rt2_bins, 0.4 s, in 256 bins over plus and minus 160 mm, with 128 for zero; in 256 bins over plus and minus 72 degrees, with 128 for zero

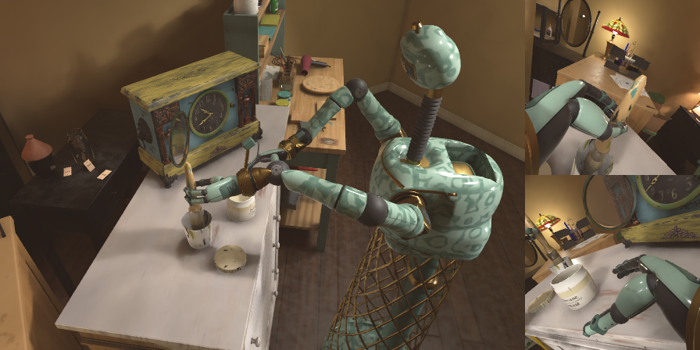R 486 62 47, 8 94 -34, 100 -9 0, 81, tips 13 -10 103, 18 89 104, 4 90 105. L 611 291 188, 86 -37 -35, -39 -92 0, 17, tips 13 -24 105, 17 -54 106, 3 -54 105. Camera 351 907 760, 12 -76 -64, -99 -15 0

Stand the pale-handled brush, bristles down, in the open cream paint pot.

0 128 127 128 128 128 128 0 128 128 128 128 128 128 128 128 128 116 111 164 128 128 124 247 128 128 128 128 128 128 128 128 128
